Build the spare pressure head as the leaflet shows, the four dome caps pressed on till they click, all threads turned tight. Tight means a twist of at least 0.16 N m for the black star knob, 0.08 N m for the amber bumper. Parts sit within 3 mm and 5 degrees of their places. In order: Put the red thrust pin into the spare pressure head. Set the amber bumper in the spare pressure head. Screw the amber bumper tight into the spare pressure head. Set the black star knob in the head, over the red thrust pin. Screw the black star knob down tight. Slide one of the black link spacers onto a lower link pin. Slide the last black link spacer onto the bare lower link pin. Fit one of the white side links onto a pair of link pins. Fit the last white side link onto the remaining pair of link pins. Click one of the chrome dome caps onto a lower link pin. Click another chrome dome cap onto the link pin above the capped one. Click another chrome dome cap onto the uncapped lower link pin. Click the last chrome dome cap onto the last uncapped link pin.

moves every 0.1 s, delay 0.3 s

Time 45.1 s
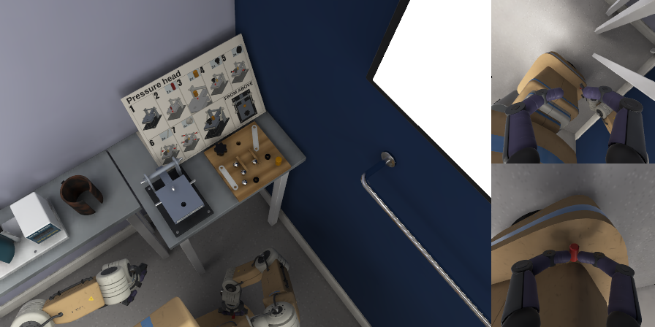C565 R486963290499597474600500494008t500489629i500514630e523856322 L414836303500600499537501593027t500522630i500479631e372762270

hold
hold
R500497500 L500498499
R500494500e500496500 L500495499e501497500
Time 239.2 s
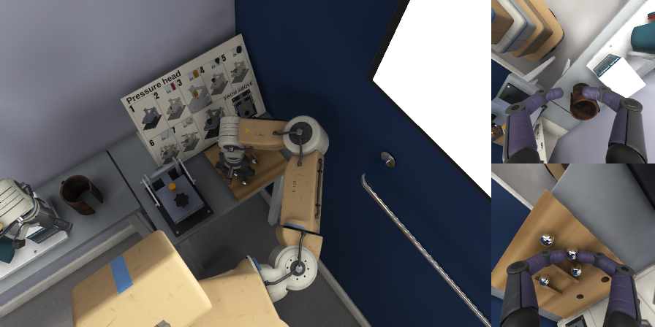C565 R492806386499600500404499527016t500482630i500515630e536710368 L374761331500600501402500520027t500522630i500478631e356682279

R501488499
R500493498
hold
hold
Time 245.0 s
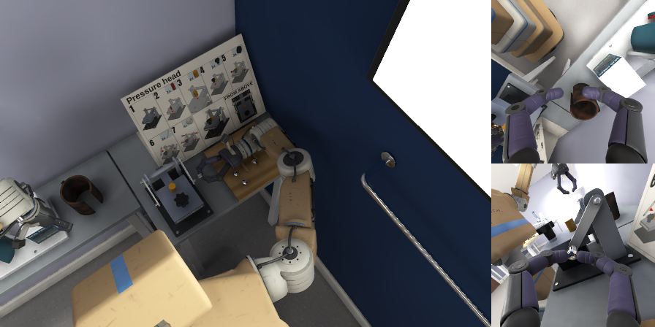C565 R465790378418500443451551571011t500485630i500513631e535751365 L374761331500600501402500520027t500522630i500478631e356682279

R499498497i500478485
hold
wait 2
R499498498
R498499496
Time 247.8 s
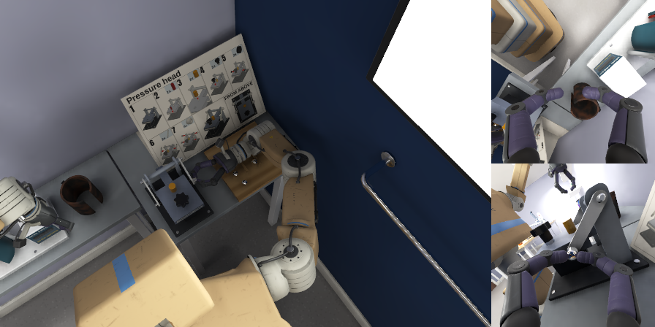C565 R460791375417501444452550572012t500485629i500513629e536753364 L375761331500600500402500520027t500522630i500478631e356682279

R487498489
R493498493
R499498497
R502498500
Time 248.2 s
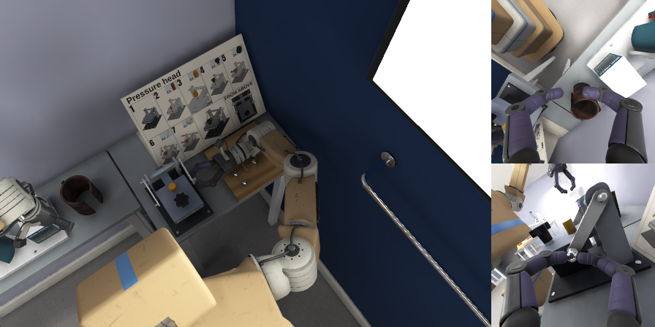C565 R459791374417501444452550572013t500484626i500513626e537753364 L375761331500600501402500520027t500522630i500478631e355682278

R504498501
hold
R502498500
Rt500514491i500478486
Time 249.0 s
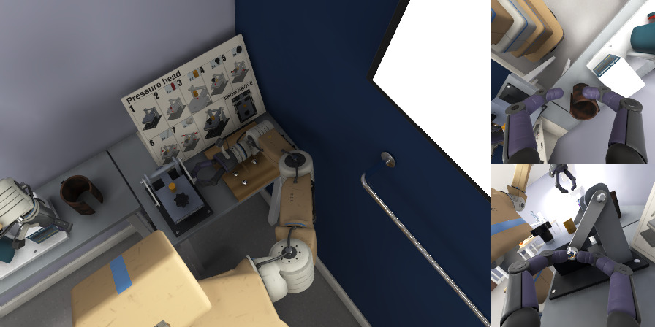C565 R460791375418501443451550572011t500485630i500512630e535752365 L374761331500600501402500520027t500522630i500478631e356682279

R503498500t500498500i500502500
R504499501t500496500i500504500
R508499503t500491501i500509499
R512497506500499499500t500494500i500508500
R518491506504498495500t500497500
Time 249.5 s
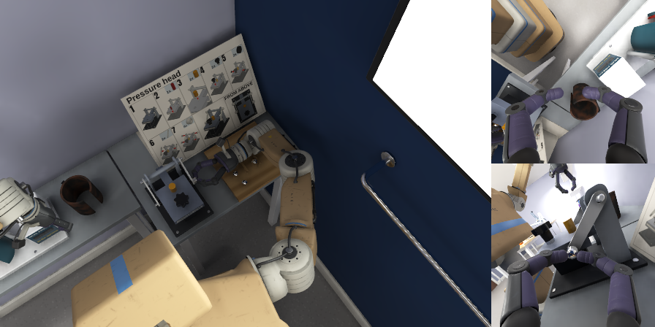C565 R461791376418501443451550572013t500484630i500513631e535752365 L374761331500600501402500520027t500522630i500478631e356682279

R521485504510496490500i500502500
R522485504518494482500t500501500
R521488505525492475500
R519492506529493471500
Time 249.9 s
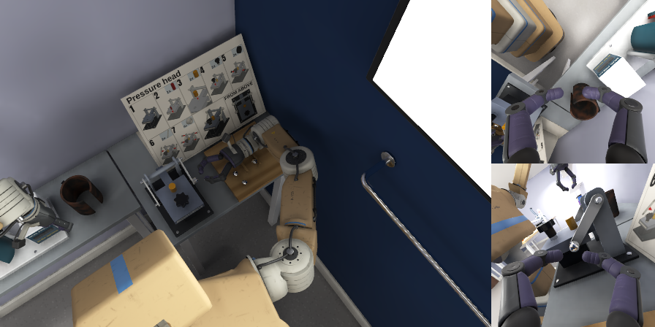C565 R467789378419507442452549573028t500477630i500521631e536749366 L374761331500600501402500520027t500522630i500478631e356682279

R516495505529494471500
R515497504529495470500
R514498503528496471500
R514500503529498470500e493465496
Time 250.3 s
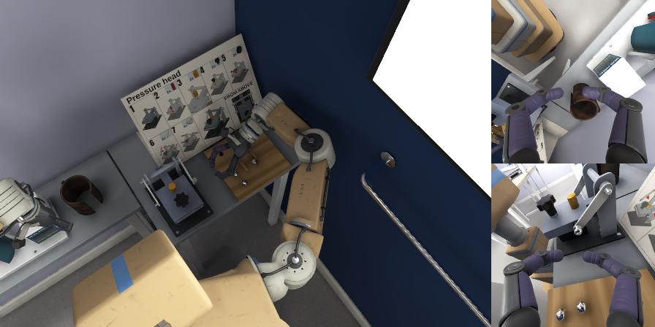C565 R476787382435554446461537584027t500478630i500521631e544728368 L374761331500600500402500520027t500522630i500478631e356682279

R514503504528500469500
R516507504525502470500
R517510503522502473500
R515511501514502482500
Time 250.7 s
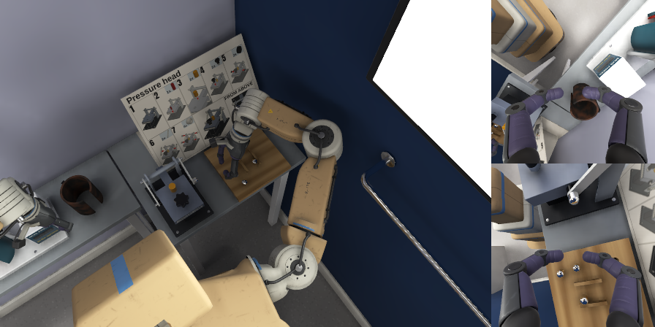C565 R483788384469591474469516594027t500478630i500521631e546712366 L374761331500600500402500520027t500522630i500478631e356682279

R512511499506502492500
R507507498
hold
hold
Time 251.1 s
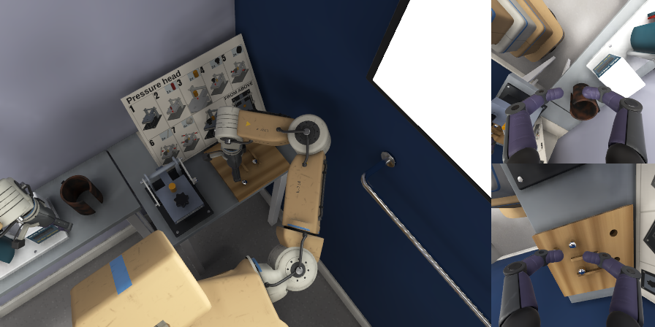C565 R491793386500600499475500597027t500478630i500521631e538706366 L374761331500600501402500520027t500522630i500478631e356682279

hold
R500506499
R500514499501500500500
R500519500
R500521499
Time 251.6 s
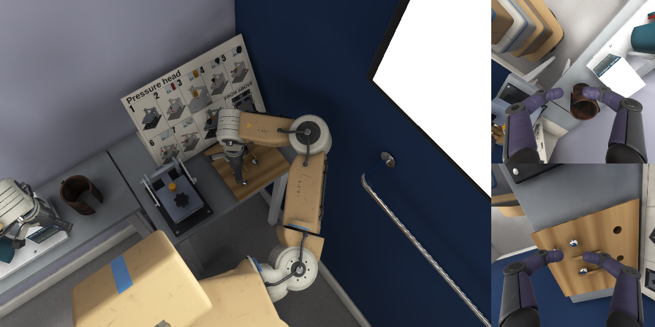C565 R492795386500600500475500597027t500478630i500521631e538707366 L374761331500600501402500520027t500522630i500478631e356682279

R500518499
R500512499
hold
hold
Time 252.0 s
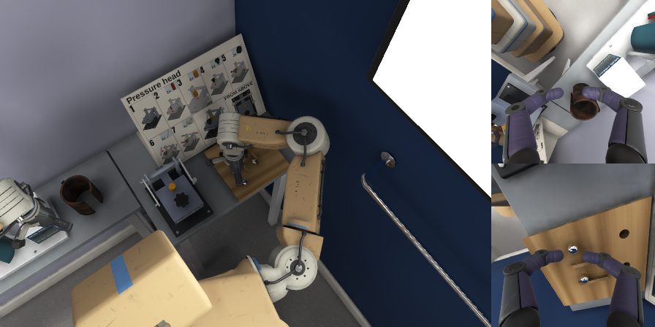C565 R492803386500600500475500597027t500478630i500521631e537712368 L374761331500600501402500520027t500522630i500478631e356682279

R500499498
hold
R500499499t500505500i500495500
hold
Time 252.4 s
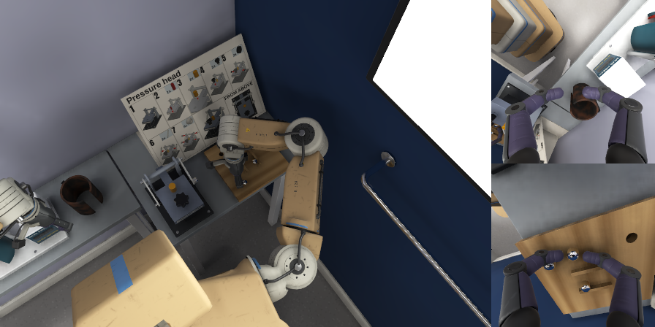C565 R492806386500600500475500597027t500478630i500521631e537714368 L374761331500600501402500520027t500522630i500478631e356682279

Rt500504500i500495500
Rt500503500i500495500
Ri500495500
Rt500503500i500495500
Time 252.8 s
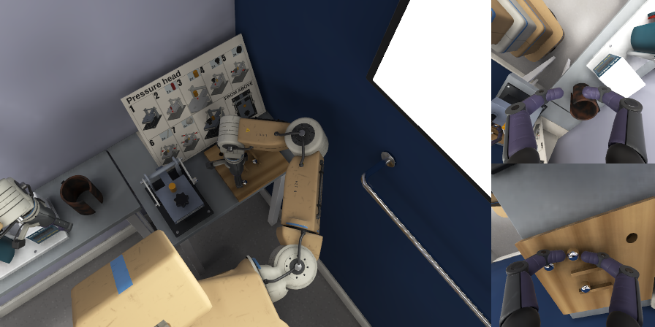C565 R492806386500600501475500597020t500482630i500518631e537714368 L374761331500600501402500520027t500522630i500478631e356682279

Rt500501498i500496498
Rt500506495i500489493
Rt500512492i500481487
Rt500513492i500481487
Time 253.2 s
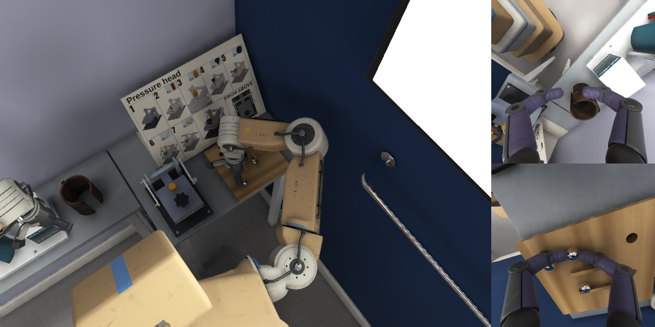C565 R492806386500600501475500597013t500484631i500514631e537714368 L374761331500600501402500520027t500522630i500478631e356682279

R500497499t500514492i500479487
R500492499e497493499
R499486499
R495482499
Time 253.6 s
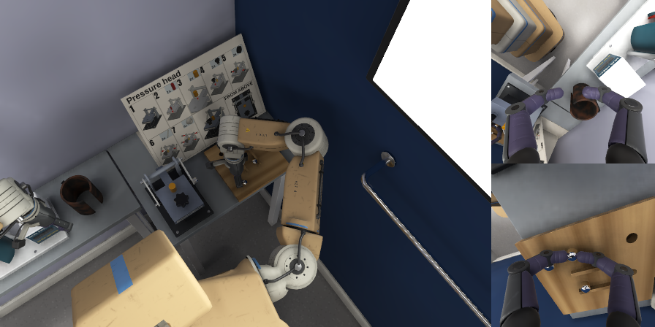C565 R492806386500600501475500597011t500485629i500513630e537714368 L374761331500600501402500520027t500522630i500478631e356682279

R490481501498499502500
R480479505493497511500
R470477508488495520500
R469477508485493529500
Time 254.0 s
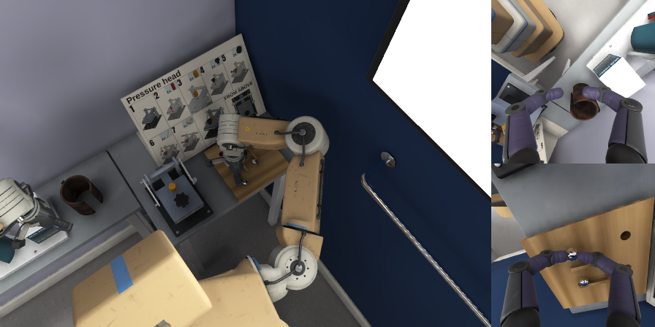C565 R491802387500600501475499597011t500485630i500513630e537710368 L374761331500600501402500520027t500522630i500478631e356682279

R474479507485492535500
R479480506488491538500
R482482505491490539500
R483483504495489540500
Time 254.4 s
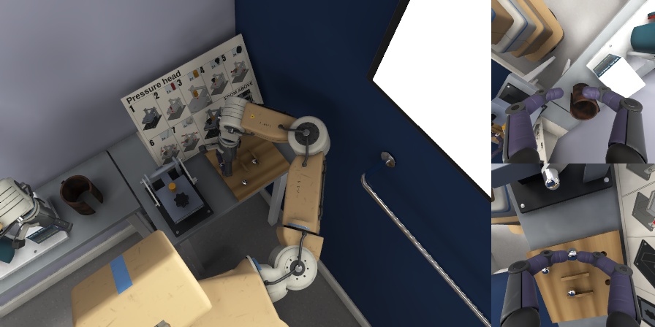C565 R479793389475596485468507594011t500485630i500513630e540711367 L374761331500600501402500520027t500522630i500478631e356682279

R483484503497488541500
R483485502499488540500
R481487500501487540500
R480489498503487538500
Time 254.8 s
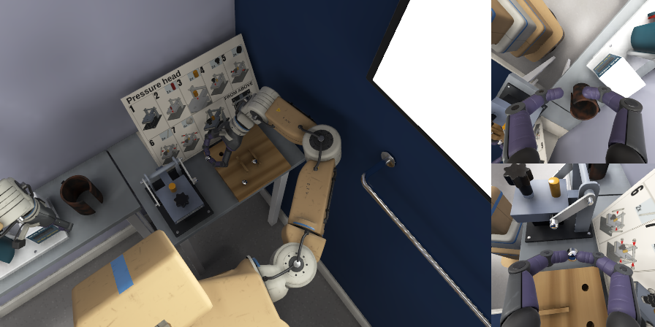C565 R470785392432565466452496588011t500485630i500513630e548722367 L374761331500600501402500520027t500522630i500478631e356682279

R479492497503488536500
R480498494502491527500
R483503491501494516500
R490502492500497508500
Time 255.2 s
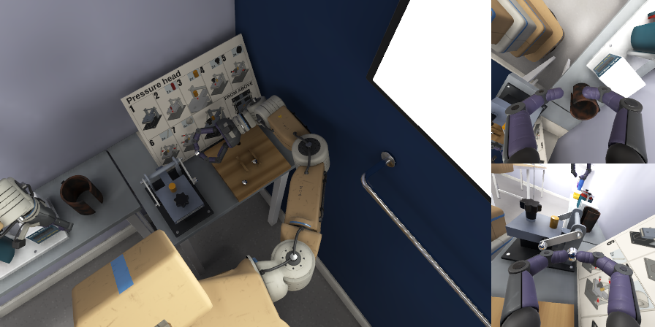C565 R462778393415522452447466577011t500485630i500513630e540737368 L374761331500600501402500520027t500522630i500478631e356682279

hold
hold
R501498497500501500500
hold
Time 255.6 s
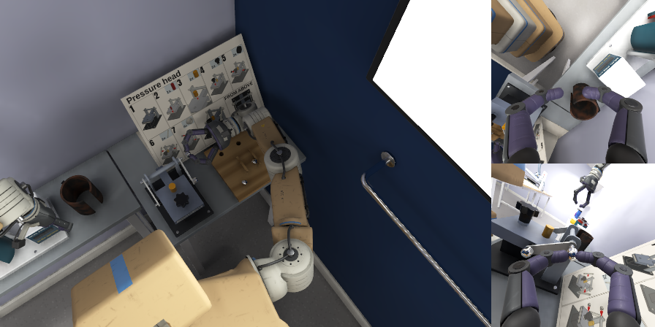C565 R455778391418500443451450571011t500485630i500513630e525748367 L374761331500600501402500520027t500522630i500478631e356682279

R500498498
Ri500478485
hold
hold
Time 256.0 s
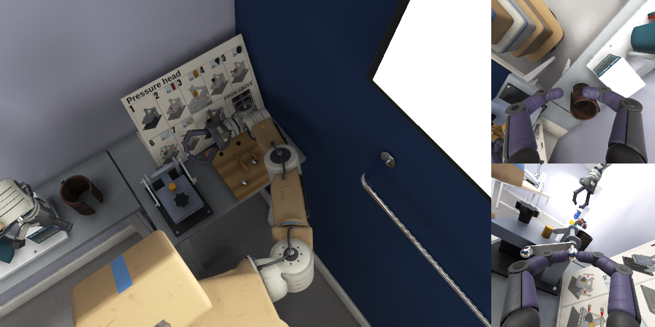C565 R455778391417500444451450572011t500485630i500513630e526748367 L374761331500600501402500520027t500522630i500478631e356682279

hold
R501498496
hold
hold
hold
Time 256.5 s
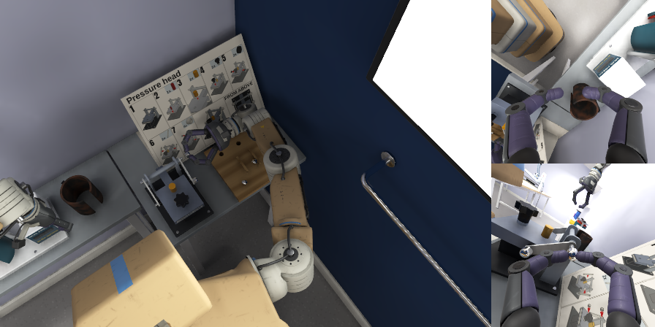C565 R455778391417500444451450572011t500485630i500513630e525748367 L374761331500600501402500520027t500522630i500478631e356682279

R500497497
R498497496
R497498495
R497498494
R497498494
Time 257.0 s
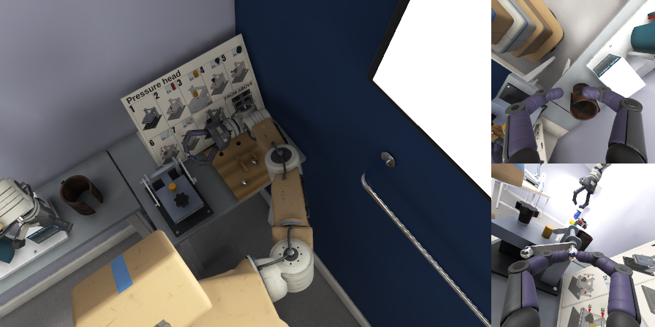C565 R455778391417500444451450572011t500485630i500513630e526748367 L374761331500600501402500520027t500522630i500478631e356682279

R496498495
R495498494
R495498494
R496498494
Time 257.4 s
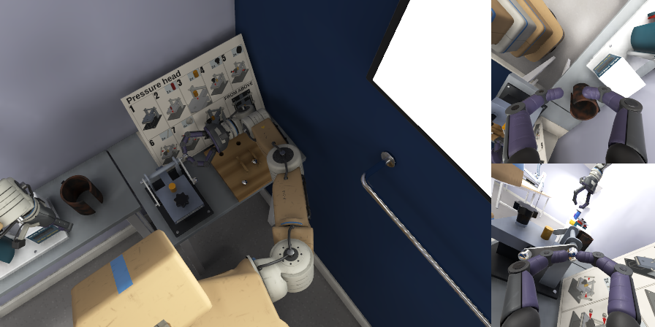C565 R454778389417500444451450572011t500485630i500513630e527748367 L374761331500600501402500520027t500522630i500478631e356682279

R496498494
R496498494501500499500
R496498494
R500498497500500500500
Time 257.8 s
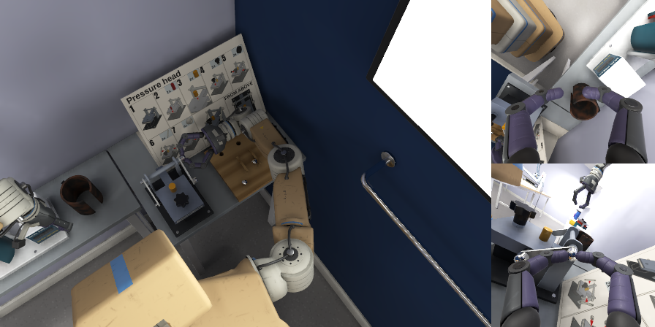C565 R451778388417500444452450572011t500485630i500513630e528748367 L374761331500600501402500520027t500522630i500478631e356682279

hold
hold
hold
hold
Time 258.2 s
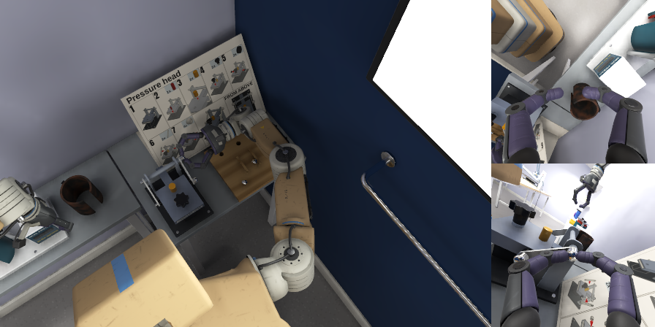C565 R451778388417500444451450572011t500485630i500513630e529747367 L374761331500600501402500520027t500522630i500478631e356682279

hold
R495498494
R492498491
R489498489
R486498488500499500500
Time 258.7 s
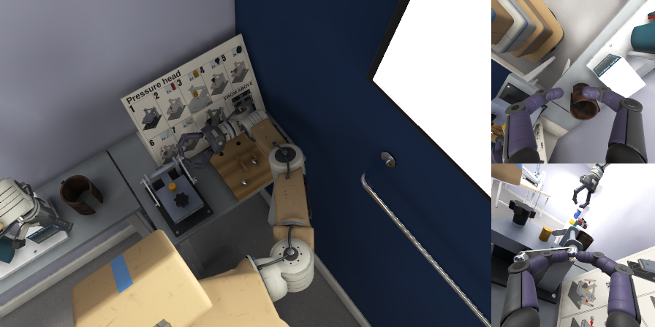C565 R451778388417500444452450572011t500485630i500513630e528747367 L374761331500600501402500520027t500522630i500478631e356682279

R485497487
R485497487i500478488
R486498487
R487498488
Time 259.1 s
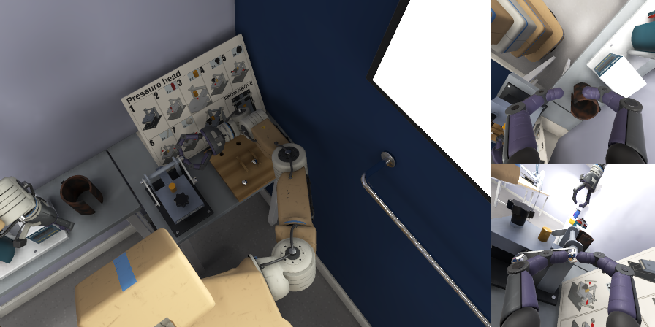C565 R450778387417501445452450572012t500485628i500514628e529747367 L375761331500600500402500520027t500522630i500478631e356682278

R493498492
R499498496
R502498498
R504498500
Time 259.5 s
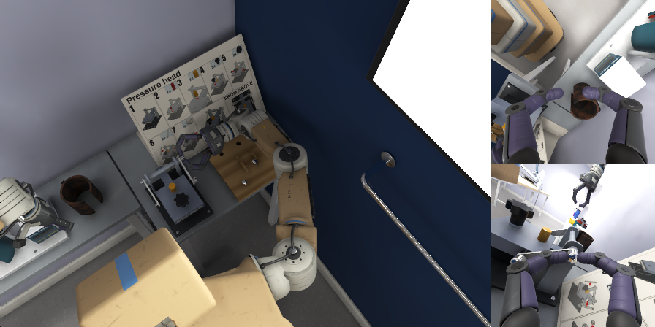C565 R450778387417501445452450572012t500485627i500514627e530747367 L374761331500600501402500520027t500522630i500478631e355682278

hold
R502498499
hold
Rt500514491i500478485
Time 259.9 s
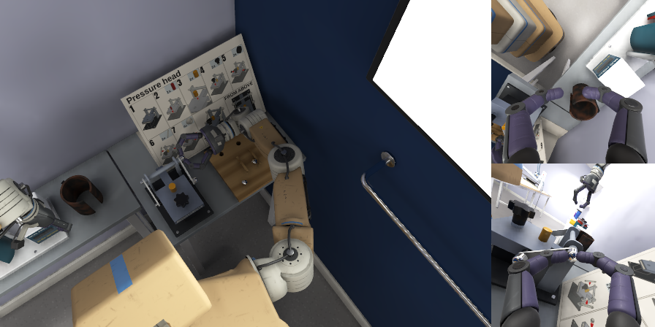C565 R451778388417500444451450571011t500485629i500513630e528747367 L374761330500600501402500520027t500522630i500478631e355682278

R502498498
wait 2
Rt500511493i500483489
R503498499t500504498i500493497
Rt500499500i500501500
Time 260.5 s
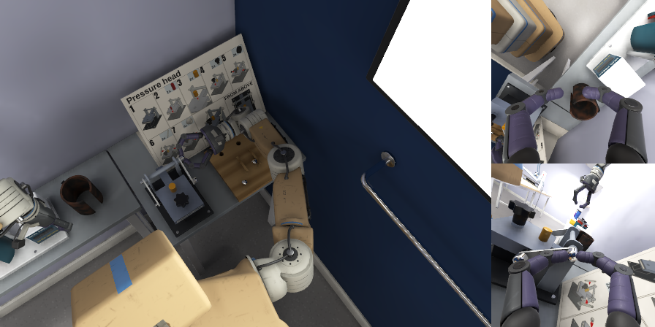C565 R451778388417500444451450571011t500485630i500513631e528747367 L374761331500600501402500520027t500522630i500478631e356682279

R504498500t500497500i500503500
R509498504t500494500i500505499
R515496507t500493500i500508500
R520483505500499499500
R521467499500498496500t500498500i500504500
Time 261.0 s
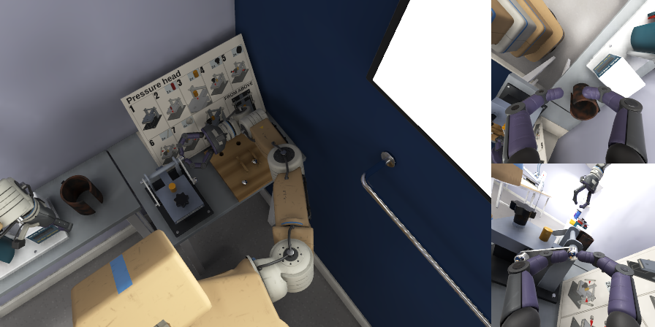C565 R452778388417500444451450571014t500484630i500514631e528747367 L374761331500600501402500520027t500522630i500478631e356682279

R516454484502494488500
R509448469505489479500
R496453456511486471500
R484460449516486468500
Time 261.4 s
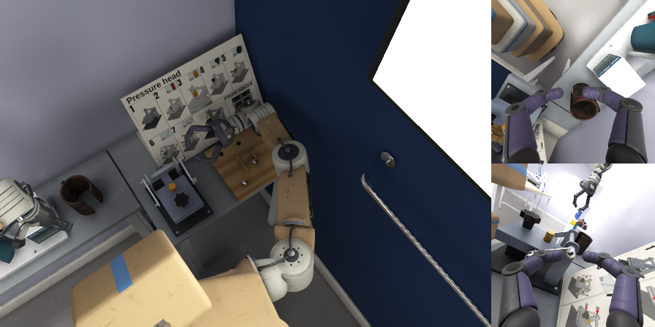C565 R459772391418502443449451571027t500477630i500521631e533742368 L374761331500600501402500520027t500522630i500478631e356682279

R477467444521486467500
R474473443525488469500
R472476442528491472500
R471478441530493474500e449438464
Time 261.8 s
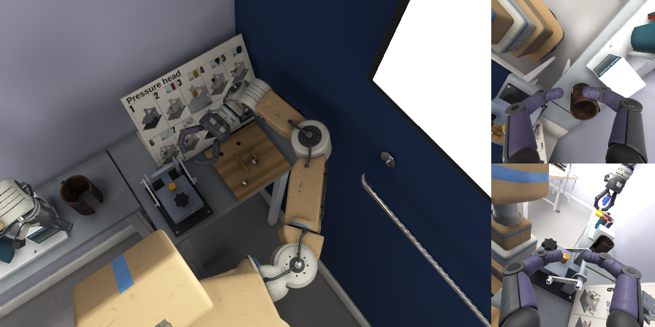C565 R459754375436538433423467554028t500477630i500522631e539713368 L374761331500600500402500520027t500522630i500478631e356682279

R470479441531496476500e442441452
R471480442531500478500
R474480446528502481500
R478481452524503485500
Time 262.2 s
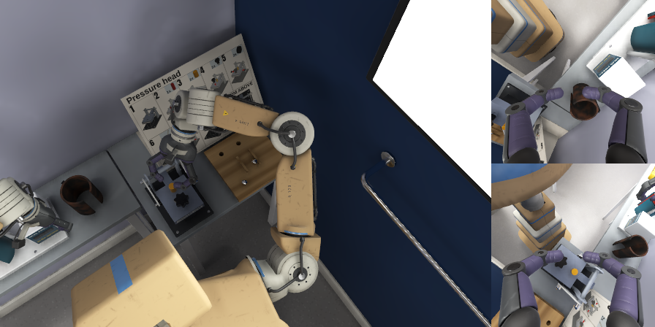C565 R448745351471582451407487534028t500477630i500522631e522685357 L374761331500600500402500520027t500522630i500478631e356682279

R486483465516503491500
R494487479508502495500
R500492491
hold
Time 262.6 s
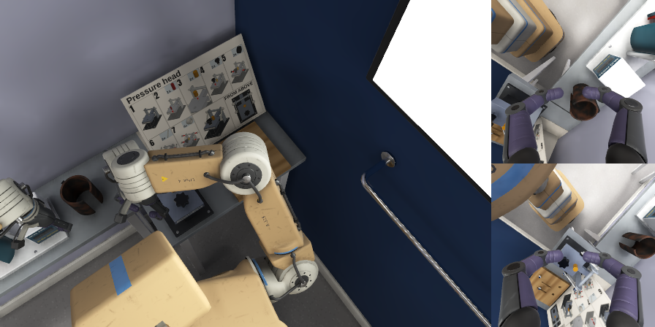C565 R437737330497599489406501533028t500477630i500522631e498667329 L374761330501600501402500520027t500522630i500478631e356682279

hold
hold
hold
hold
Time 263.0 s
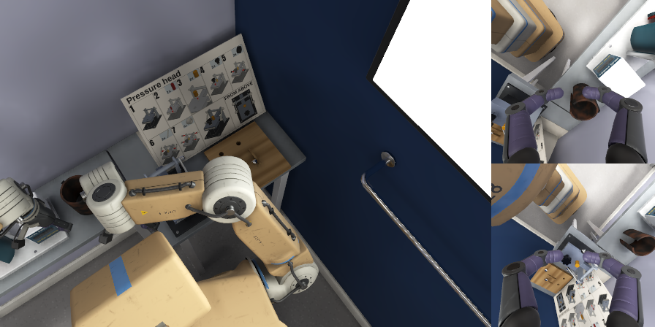C565 R435734325502600497407503535028t500477630i500522631e493665319 L374761331500600501402500520027t500522630i500478631e356682279

R502500500
R503500502
hold
hold
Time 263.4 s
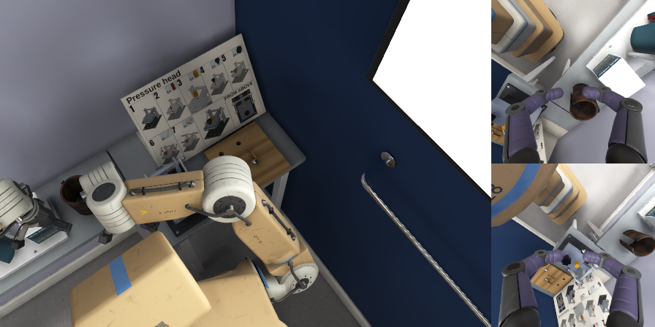C565 R435734325502600496406503535028t500477630i500522631e493665320 L374761331501600501402500520027t500522630i500478631e356682279

hold
B500499499
B500496492
B499490481
